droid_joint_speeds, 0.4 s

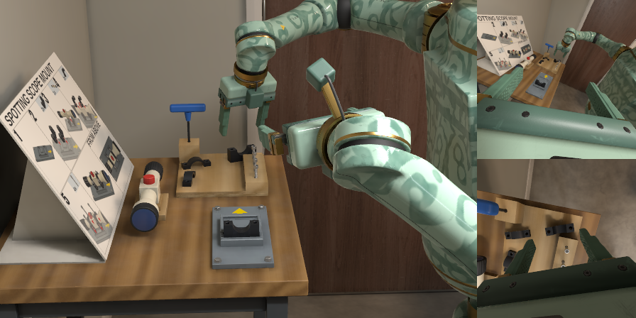R joints 98 65 -96 114 -146 114 78, 465 -374 96, 13 -29 -95, -91 -40 0, 77. L joints 20 63 18 113 -68 90 -67, 396 285 327, 19 -96 -18, -97 -21 10, 110. Torso joints 320. Base. Camera 510 1241 666, -2 -93 -37, -100 3 -1

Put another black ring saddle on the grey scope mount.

[-0.08, 0.05, 0.00, -0.04, -0.03, -0.08, 0.06, 0.30, 0.00, 0.00, 0.00, 0.00, 0.00, 0.00, 0.00, 0.00, 0.000, 0.000, 0.000, 0.000]
